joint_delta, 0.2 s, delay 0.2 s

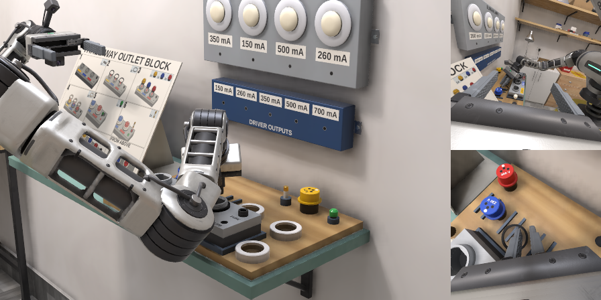R joints 42 36 -48 101 -124 66 -8, 518 -94 40, 40 46 -79, 80 -60 6, 17. L joints 21 41 11 109 -54 85 -46, 386 207 293, 8 -99 -7, -100 -8 1, 110. Torso joints 369. Camera -225 -1053 506, 60 74 -30, 78 -63 0

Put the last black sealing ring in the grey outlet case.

R501500500501501501500483
